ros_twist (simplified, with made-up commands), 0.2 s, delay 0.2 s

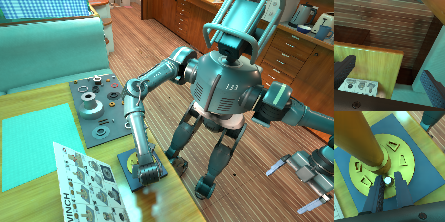R 448 -87 64, -40 -41 -82, -71 70 0, 19. L 317 358 253, 29 -18 -94, 50 86 -1, 110. Base. Camera 751 174 772, -62 -39 -68, -60 80 9

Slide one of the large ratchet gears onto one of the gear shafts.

right_twist: {linear: {x: 0.023, y: 0.027, z: 0.046}, angular: {x: 0.04, y: -0.02, z: 0.00}}
right_gripper: {position: 0.019}
left_twist: {linear: {x: 0.000, y: 0.000, z: 0.000}, angular: {x: 0.00, y: 0.00, z: 0.00}}
left_gripper: {position: 0.110}
cmd_vel: {linear: {x: 0.000, y: 0.000}, angular: {z: 0.00}}
